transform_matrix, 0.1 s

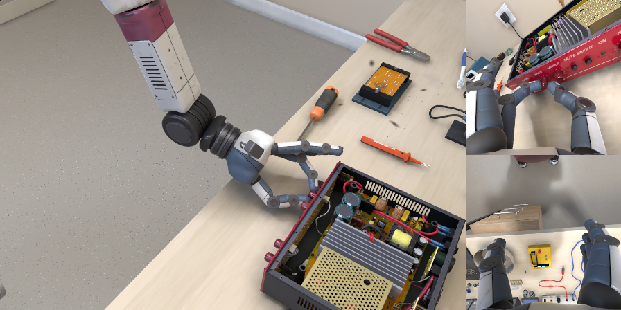R 509 25 151, 0 0 -100, 0 100 0, 126, tips 0 -75 145, 23 74 147, 0 74 147, -23 74 147. L 708 588 43, 93 20 -32, -4 -80 -60, 9, tips 0 16 144, 23 -81 144, 0 -10 145, -23 -84 143. Camera 868 85 630, -37 60 -71, 82 57 5
right matrix: -1.000 0.001 0.000 0.509 0.001 1.000 0.000 0.025 0.000 0.000 -1.000 0.151; gripper: 0.126; thumb: 0.000 -0.075 0.145; index: 0.023 0.074 0.147; middle: 0.000 0.074 0.147; ring: -0.023 0.074 0.147
left matrix: 0.373 -0.035 0.927 0.708 -0.567 -0.800 0.197 0.588 0.735 -0.599 -0.318 0.043; gripper: 0.009; thumb: 0.000 0.016 0.144; index: 0.023 -0.081 0.144; middle: 0.000 -0.010 0.145; ring: -0.023 -0.084 0.143

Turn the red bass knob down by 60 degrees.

right matrix: -1.000 0.001 -0.001 0.509 0.001 1.000 -0.001 0.025 0.001 -0.001 -1.000 0.150
left matrix: 0.370 -0.033 0.928 0.708 -0.561 -0.805 0.195 0.588 0.741 -0.593 -0.316 0.043; thumb: 0.000 0.016 0.143; middle: 0.000 -0.011 0.145; ring: -0.023 -0.086 0.143
